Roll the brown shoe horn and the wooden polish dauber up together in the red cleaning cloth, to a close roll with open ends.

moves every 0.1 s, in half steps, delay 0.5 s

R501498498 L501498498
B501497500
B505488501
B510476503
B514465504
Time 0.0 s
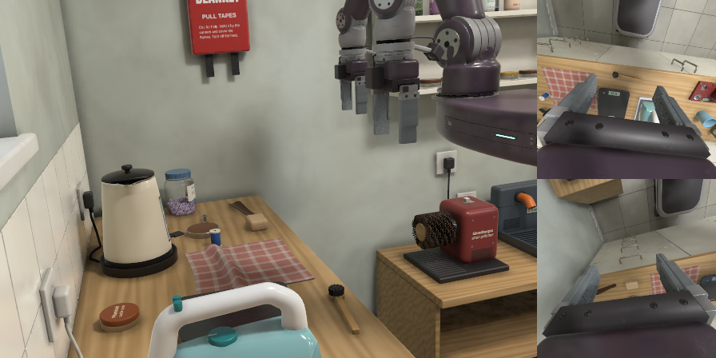C514 R553545599500600501521501402094e579438556 L553543476501600499521499402094e590433449

B517456504
B520450505
B522446505
B522445505
B521447506
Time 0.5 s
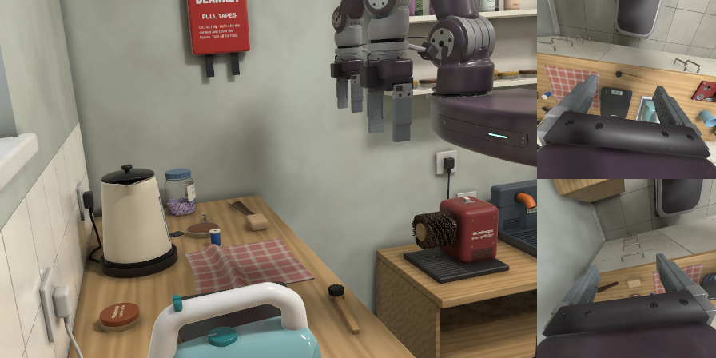C514 R548544605499600501522501402094e572438564 L548542483500600500522500402094e585433458

B519452505
B516460504
B512469503
B508480502
B503492501
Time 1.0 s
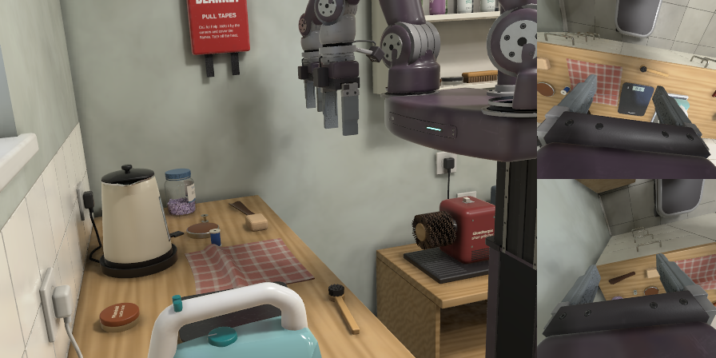C514 R526545631500600500524500403094e553438589 L529543509501600499524499403094e568433482

hold
hold
hold
hold
hold
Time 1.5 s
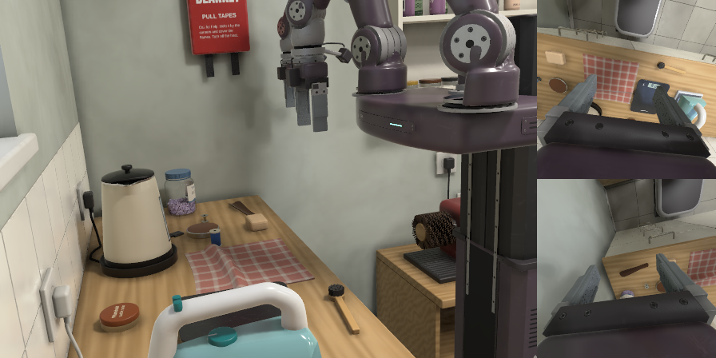C514 R516545643500600500525500403094e544437600 L520543521501600499525499403094e559433494

hold
hold
hold
hold
hold
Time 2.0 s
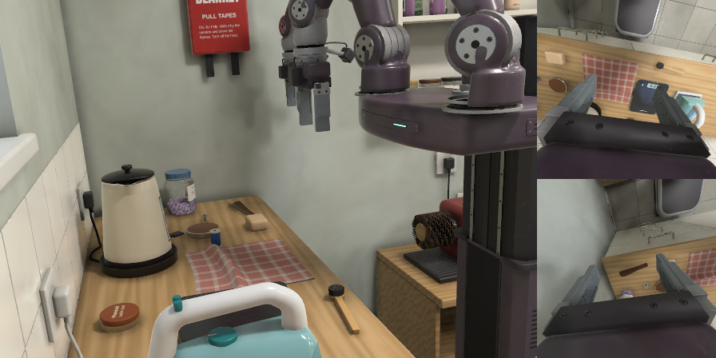C514 R517545642500600500525501403094e544438601 L521542520501600499525499403094e559433495

R500506500e499508502 L500506500e499508502
R500518500e499520502 L500518500e500518502
R502528500e500532500 L502530500e500532500
R501538498e500540500 L501540498e500540500
R501548496e497546505 L501548496e495546503
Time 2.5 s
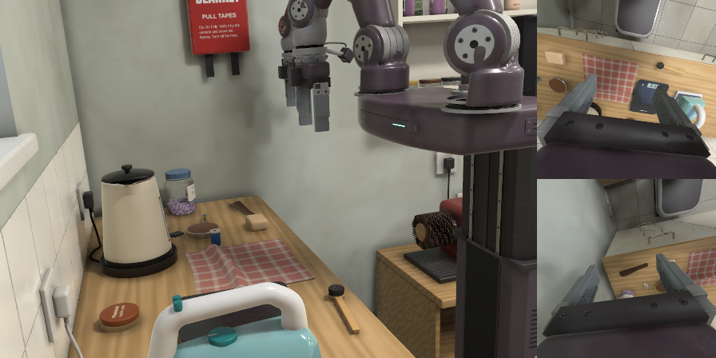C514 R517544642500600501525501403094e544438601 L521542520501600499525499403094e559433495

R501550498e496548507 L501550498e493546506
R502544500e499544504 L502544500e497542503
R502538500e500540500 L502540500e500540500
R501538498e500540500 L503540497e500542500
R501538498e500542500 L503540497e500542500
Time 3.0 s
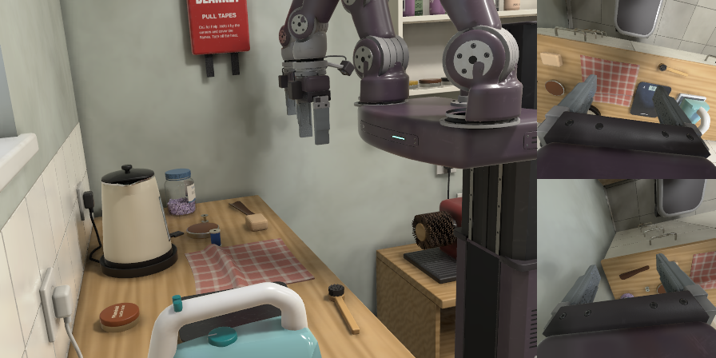C514 R517554642500600501525501403094e543447601 L521552520501600499525499403094e558442495

R501538498e500542500 L501538498e500542500
R501538498e500542500 L501538498e500542500
R501538498e500540500 L501538498e500540500
R502538500e500540502 L501538498e500540500
R502536500e500540502 L501538498e500542500
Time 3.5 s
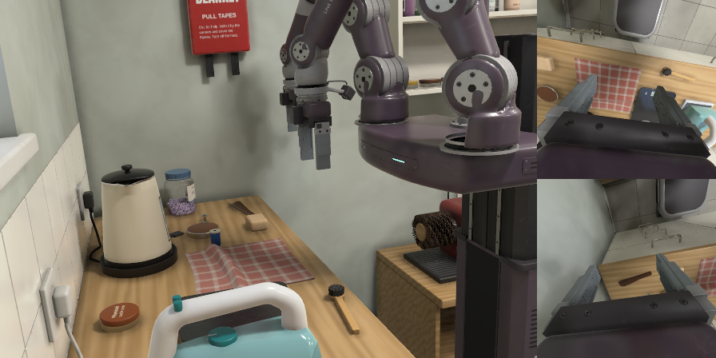C514 R517566642500600501525501403094e543458602 L521564520501600499525499403094e558453495

R501538498e500542500 L501540498e500542500
R501538498e500542500 L501538498e500542500
R501530498e503538497 L501530498e504538499
R501518498e503528495 L502518500e505528497
L502508500
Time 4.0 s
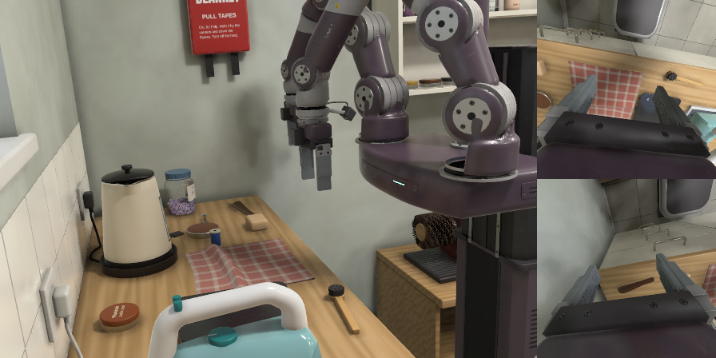C514 R517577642500600501525501403094e543469602 L521575520501600499525499403094e558465495

hold
hold
hold
hold
R465518490500460500473 L501510471500536500470
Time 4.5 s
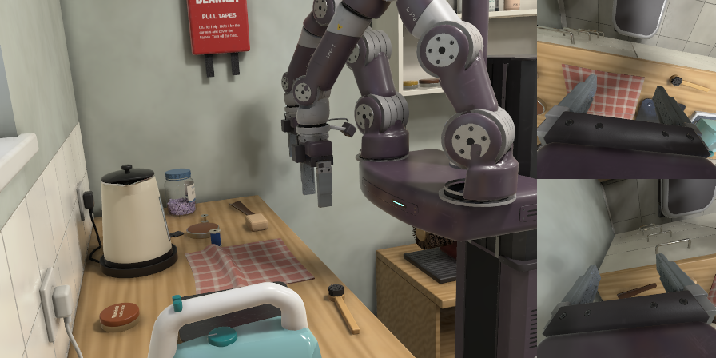C514 R517584642500600501525501403094e544478601 L521582520501600499525499403094e559473495

R426536483500420500464 L500520442500574500460
R409542481500406500500 L500526432500586500500
R409542481500406502500 L500526432500588500500
R411542481500404502500 L502526432500588500500
R413540480500404502500 L502524434499588502500
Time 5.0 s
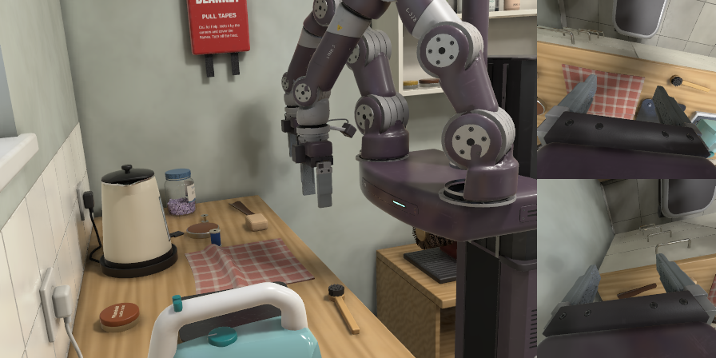C514 R514586642500600500536501407077e541479602 L521583518501600499514499401083e559472494

R413540480499406502500 L502524434499588502500
R411540481499406502500 L502524432499586502500
R411542481499404502500 L502524432499586502500
R417540481499412502500 L503522437498582500500
R450524488501446504500 L502514460498552500500
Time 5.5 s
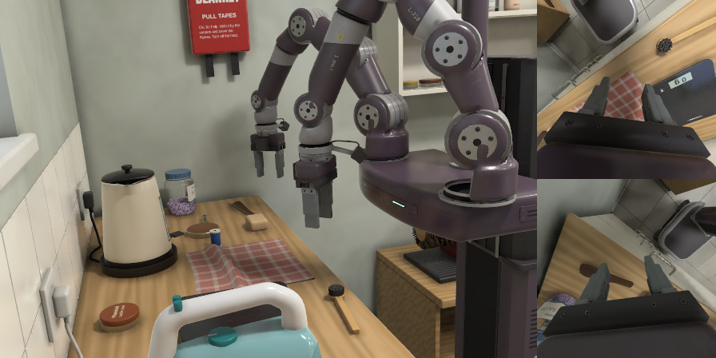C514 R489598637501600500595499470058e524490605 L521590500501600500437501423054e555473487

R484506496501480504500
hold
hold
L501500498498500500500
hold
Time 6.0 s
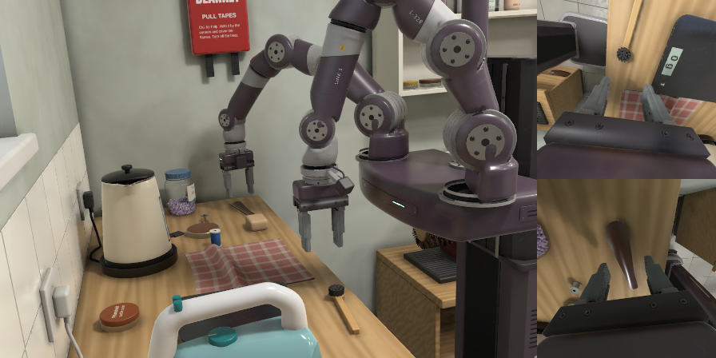C514 R468608633502600500590499545058e510504604 L520596485501600501401501483054e550476480

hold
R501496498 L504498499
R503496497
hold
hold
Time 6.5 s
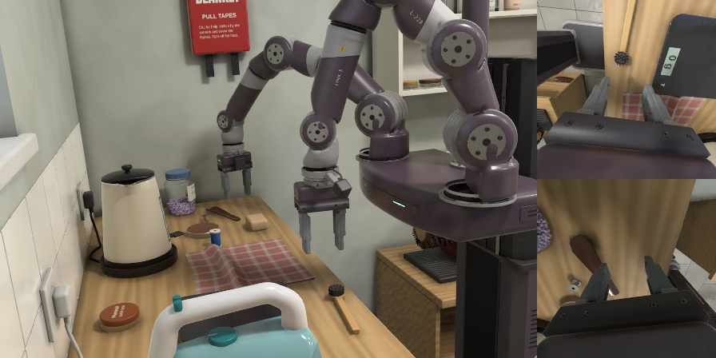C514 R468608633500600500589500546058e510504604 L520596485500600500401500484054e550476480

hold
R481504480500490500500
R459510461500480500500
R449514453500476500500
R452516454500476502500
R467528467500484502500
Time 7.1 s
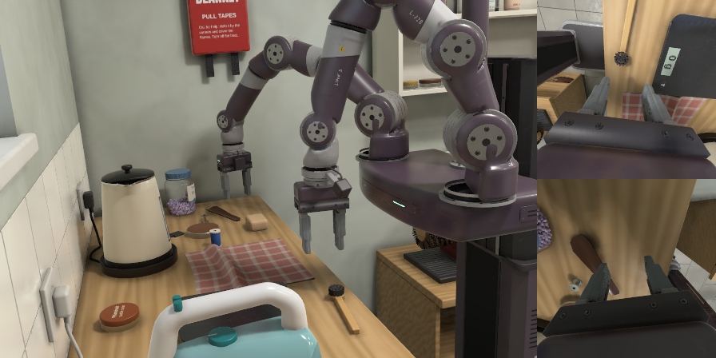C514 R468608633500600500589500546058e510504604 L521596485500600500401500484054e550476480

R483540482500490502500
R496540493
R501532498
R502516500
hold
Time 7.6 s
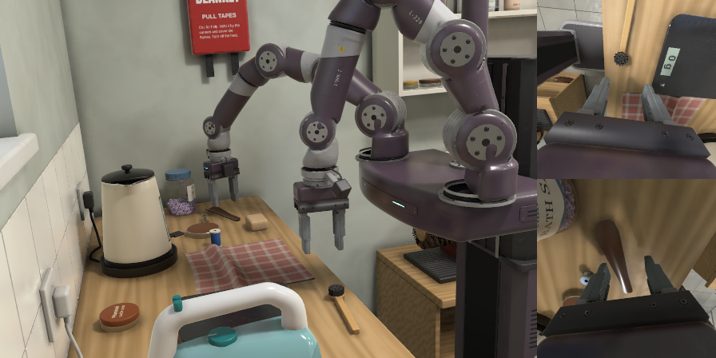C514 R456612623500600500579500561058e502510599 L520596485500600500401500484054e550476480

hold
hold
R506504500500500498460
R507498502500500498460
R506498500500502498460
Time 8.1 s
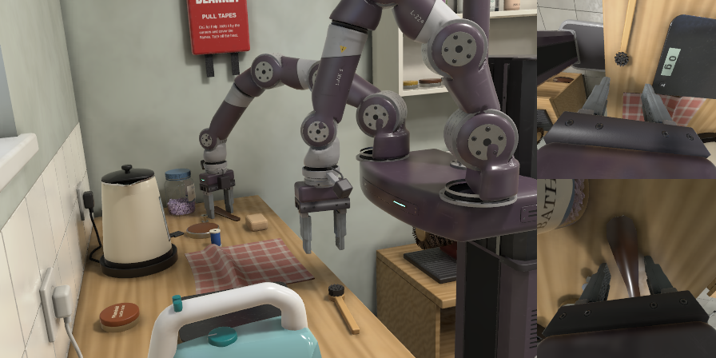C514 R454618622499600500577500564057e501515599 L521596484500600500401500484054e550476481

R506498499500502500468
R506498499500500500500
hold
hold
hold
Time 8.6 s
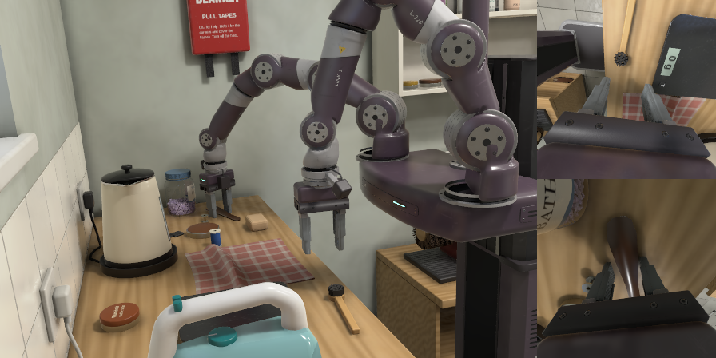C514 R455618622500600500577500564031e501514599 L520596485500600500401500484054e550476481

hold
R503454497
R505414488500502500500
R512422458500506500500
R522452424500510498500
R526476405500510498500
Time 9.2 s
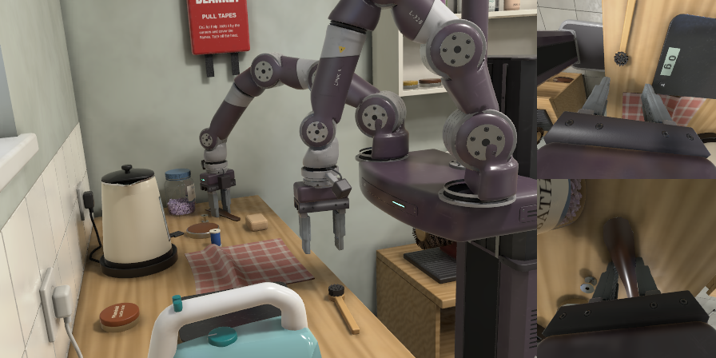C514 R455618622500600500577500563031e501514599 L521596485500600500401500484054e550476480

R526492399500512500500
R526496399498512500500
R528496398498512500500
R530496398498514499500
R530496396500514498500
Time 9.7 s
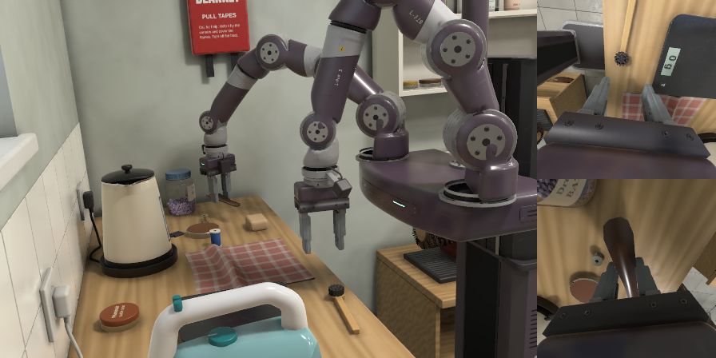C514 R458604611500600501581500559031e506499590 L521596485500600500401500484054e550476480

R528498396500512500500
R526498399498512500500
R528496398498512500500
R528496398498512500500
R528498398498512500500
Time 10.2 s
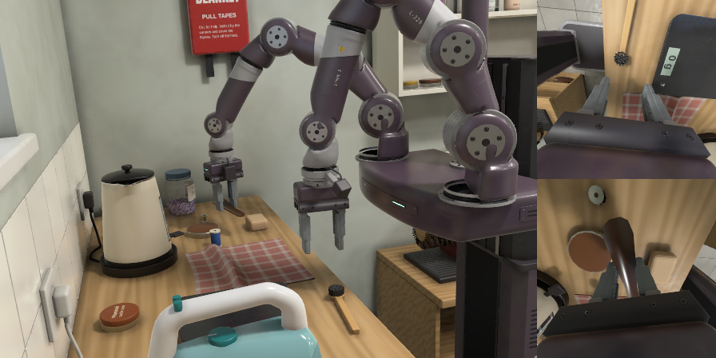C514 R465604583500600500587500549031e509492574 L521596485500600500401500484054e550476481

R528498398500514500500
R528498398500514498500
R529500400498512499500
R525512409498510500500
R521524425498508500500
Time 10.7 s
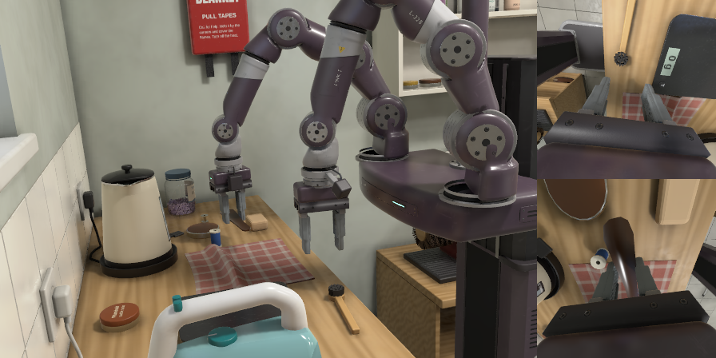C514 R471604556500600501592500539031e512490559 L521596485500600500401500484054e550476481

R514518455498506500500
R506506484
hold
hold
hold
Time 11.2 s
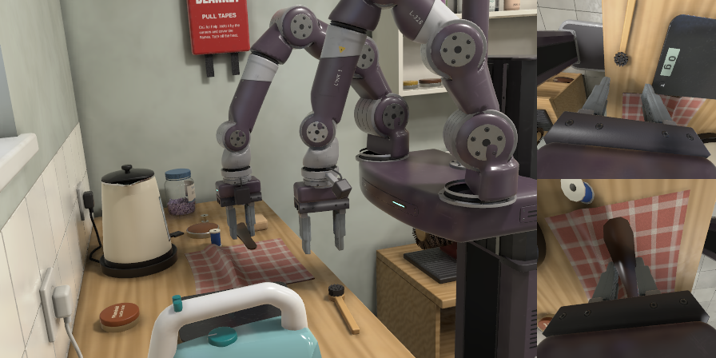C514 R478606530500600501596500528031e514492544 L521596484500600500401500484054e550476481

hold
hold
R502498501
hold
hold
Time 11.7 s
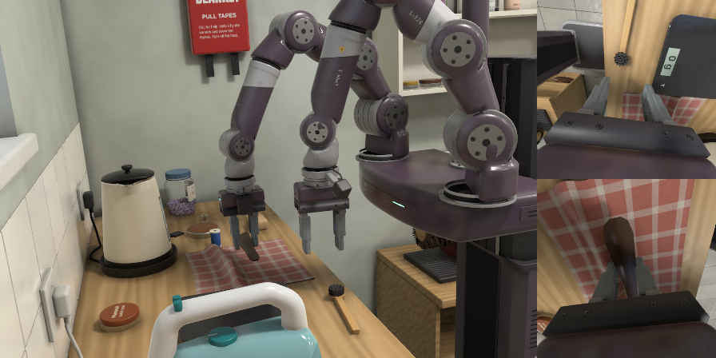C514 R479607526500600500596500526031e514493543 L521596484500600500401500484054e550476481

hold
R495524497
R488546495500498500500
R491546496
R498534499498500500515
R502518501
R502504501500500502500
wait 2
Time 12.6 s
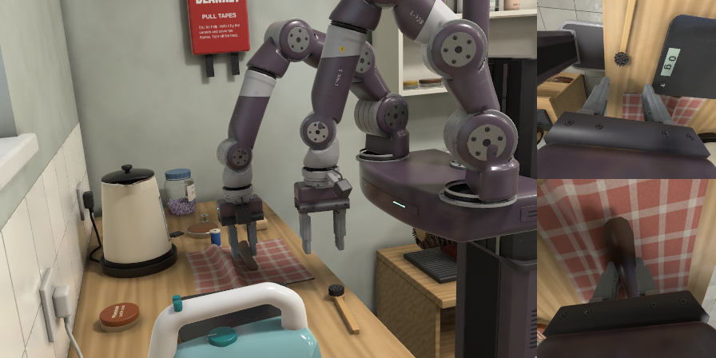C514 R477615526501600500596499527031e510499541 L521596484500600500401500484054e550476481

hold
hold
R502454501 L504502499500462500500
R504414509 L505508497500422500500
R515418537500498500500 L507508496500410502500
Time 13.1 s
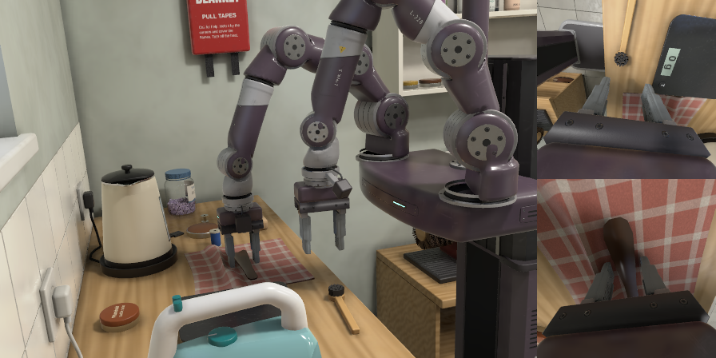C514 R477617526500600500596500527046e509500540 L521596484500600500401500484054e550476481

R523444568500496498503 L507508496502410501500
R526466588500494498500 L505508497502410500500
R528478596500494500500 L505508497500410500500
R531484599502494500500 L505508497500410500500
R533484599501494498503 L507508496500410500500
R533484599502494500500 L507508496500410500500
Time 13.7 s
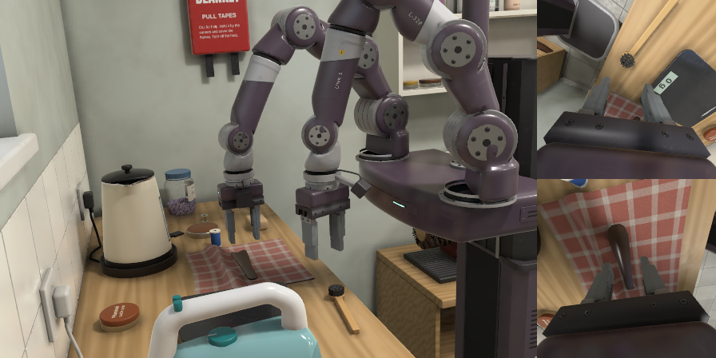C514 R480602533500600500596501529049e517488548 L522598484500600500430500429054e549477480

R533486599502496500500 L507508496502410500500
R533486599502496500500 L505508497502410501500
R531486591502494500500 L505510497500408502500
R520490557 L507510496500408500500
R509496520504500499503 L507508494500410500500
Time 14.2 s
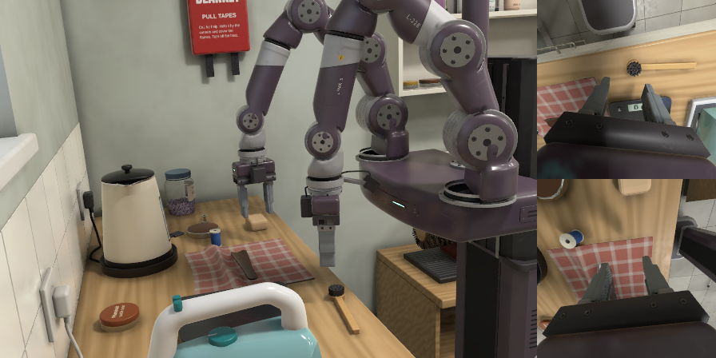C514 R487597560499600499594501534052e524481563 L523601483500600500508500400054e547478480

R503498503504500499500 L505508495500410500500
L507508494502410500500
L507508494502410501500
R504498499 L507508496500416502500
L506504499500448500500
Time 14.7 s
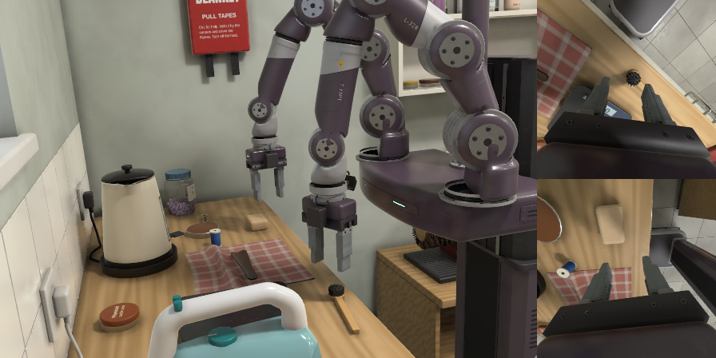C514 R493595578499600499593501537054e528478573 L524604482500600500581500442054e545480479

hold
hold
hold
hold
hold
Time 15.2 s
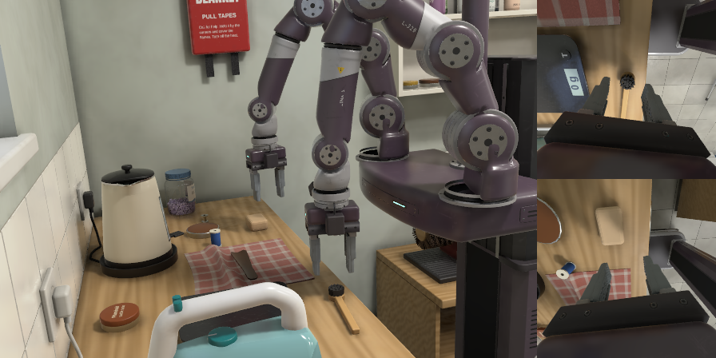C514 R493595578500600500593500537055e528478572 L525606481500600500599500512054e544481479

L504498499
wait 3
L505528495500498500500
L506556490500496500500
L504556491
L501542496
L504522499
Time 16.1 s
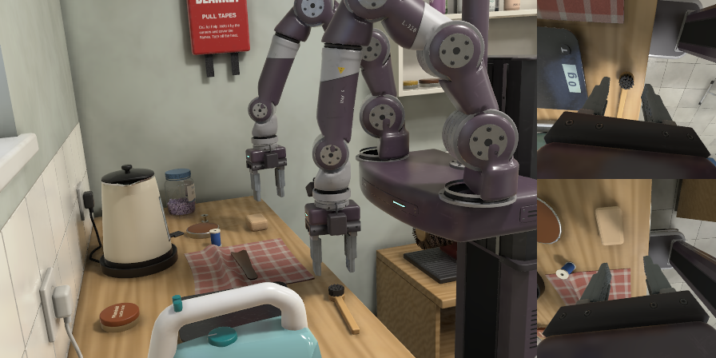C514 R493595578500600500593500537055e528478572 L525606481500600500599500513054e544481479

hold
hold
hold
L500498500500500500460
L500500500500500500460
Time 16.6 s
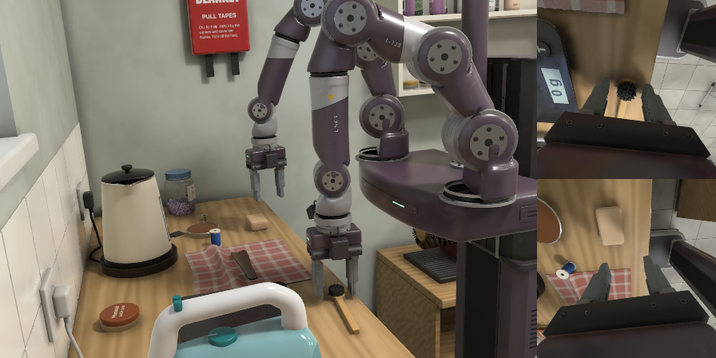C514 R493595578500600500593500537055e529478572 L525618479500600500599500514054e534491479

L502500501500500500460
hold
L502498500
hold
hold
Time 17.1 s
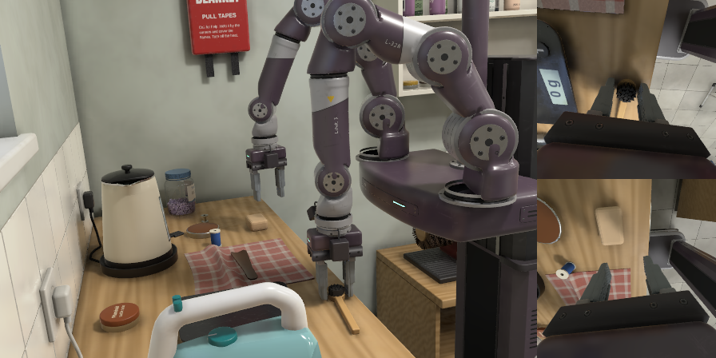C514 R493595578500600500593500537055e528478572 L525618479500600500599500514030e534491479

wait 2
L502454501500502502500
L499414504500510500500
L489422513500536500500
L477452522500564498500
L466476531500582498500
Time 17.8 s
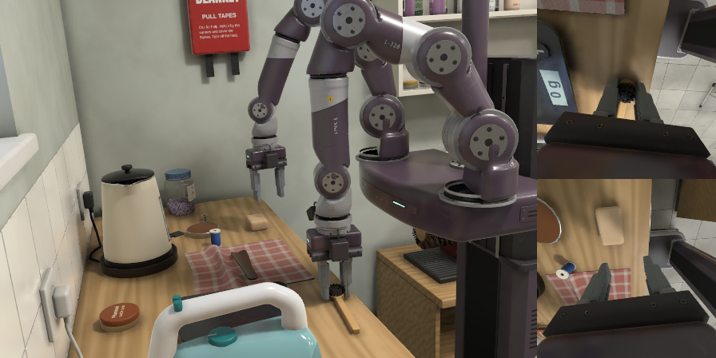C514 R493595578500600500593500537055e528478572 L525618480500600500599500514030e534491479

L463490534500590500500
L464498536500594502500
L465498535500594502500
L465498535500594500500
L465498535500594500500
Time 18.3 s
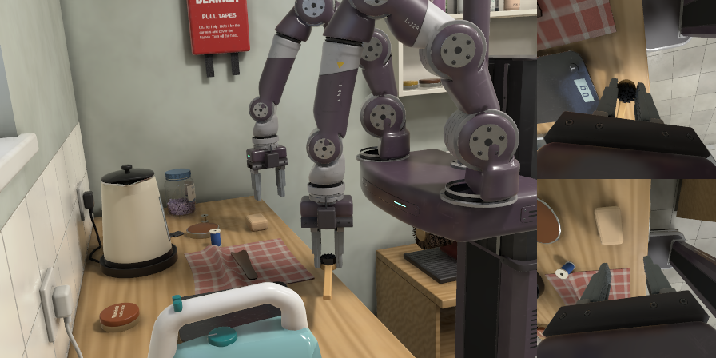C514 R493595578500600500593500537055e528478572 L521602484500600500596500472030e545480481

L465498533500594502500
L465498533500592502500
L465498533500592500500
L465498535500594500500
L465498535500594502500
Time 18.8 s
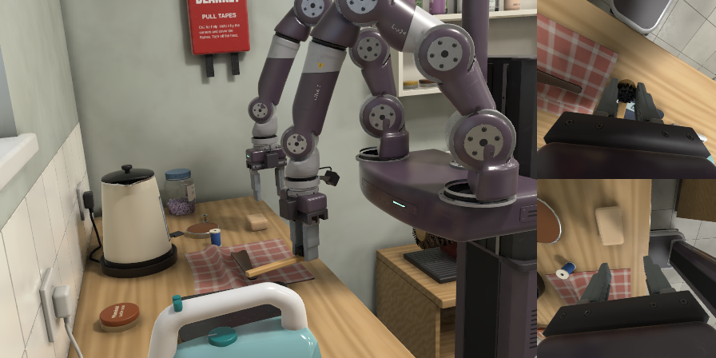C514 R493595578500600500593500537055e529478572 L510602494501600500537500407030e541483487

L465498533500594502500
L465498533500594502500
L466502531500590502500
L474516527500574502500
L480528519500554502500
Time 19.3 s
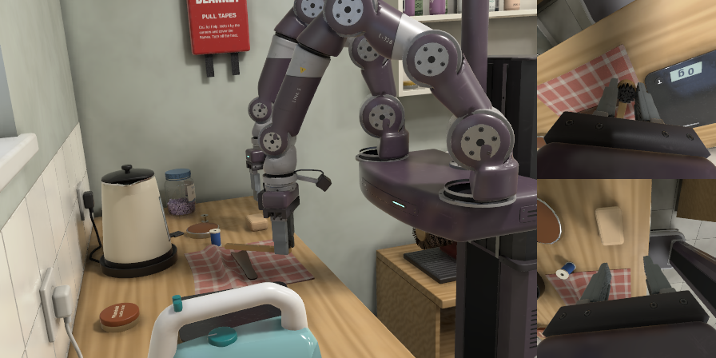C514 R493595578500600500593500537055e529478572 L500602504501600500451500413030e537487492

L490520509500528502500
L499506502500508502500
hold
hold
L484510492
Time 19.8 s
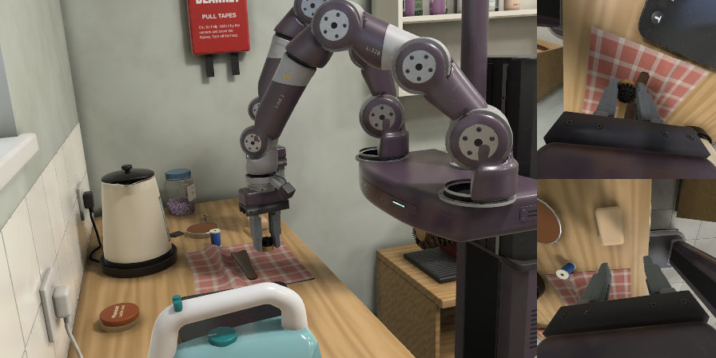C514 R493595578500600500593500537055e529478572 L492606512501600500405501469030e532494497

L468522485
L466528486
L475528490
L488524495
L499520496500500502516
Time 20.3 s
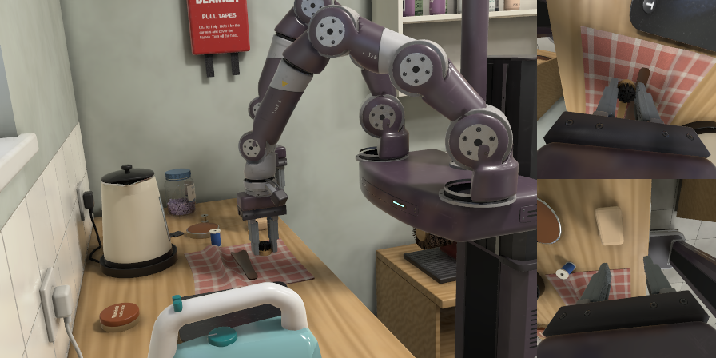C514 R493595578500600500593500537055e529478572 L490608512500600500404500472030e530496497

L503512497
hold
hold
hold
hold
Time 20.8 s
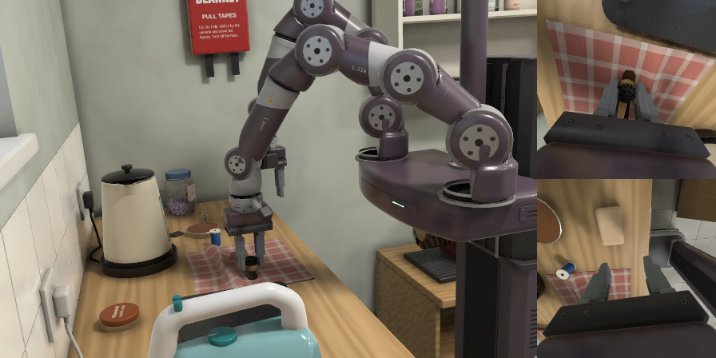C514 R493595578500600500593500537055e529478572 L484615510500600500404500472044e525503496

L506458499500502500500
L514424497500508500500
L543440491500532500500
R504502493500494500493 L573474486500560500497
R509522461500458500500 L589496484498572500500
R514542424500420500487 L593508483498576499500
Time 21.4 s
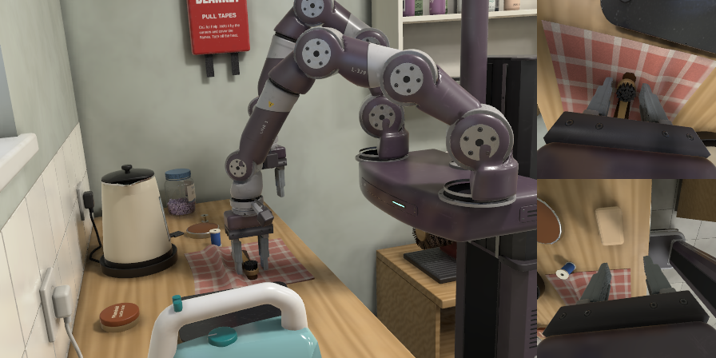C514 R493595578500600500593500537055e529478572 L484615510500600500404500472046e526501496

R520552406498402500500 L592514481500578498500
R519550411498404500500 L586514481500572498500
R515530445498440500500 L555506488500544498500
L522500497
R503500497498496500500
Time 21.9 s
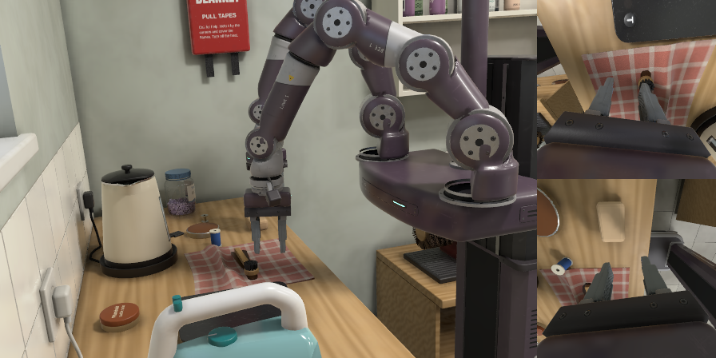C514 R494599572500600500583500556042e525481568 L500605507499600500402499517043e537489494

hold
hold
R500530492 L491530506
R501558485 L485558514
R500554490 L486554512
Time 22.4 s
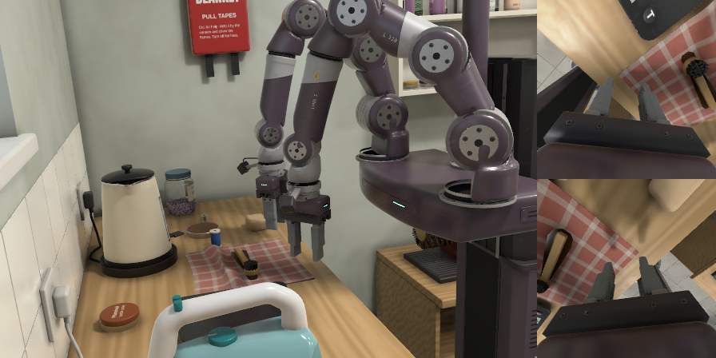C514 R497607558500600500541500591042e521485561 L514608504500600500417500556043e541487494

R501532496 L497534503
R504514499 L504516499
hold
hold
L500498500500500502497
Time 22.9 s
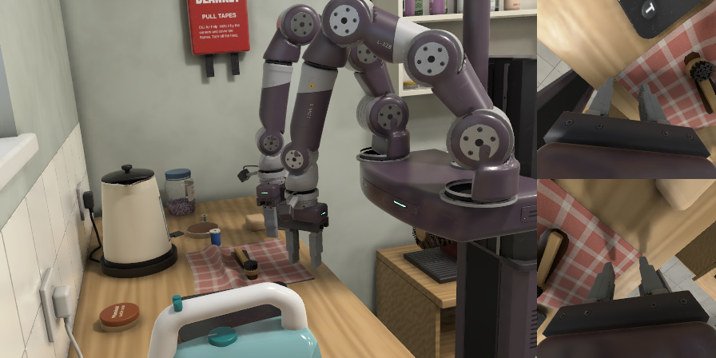C514 R496615556501600500541500591042e514492559 L512616506501600500417501556043e535494497

hold
hold
L502502500
hold
L501502498500500500508
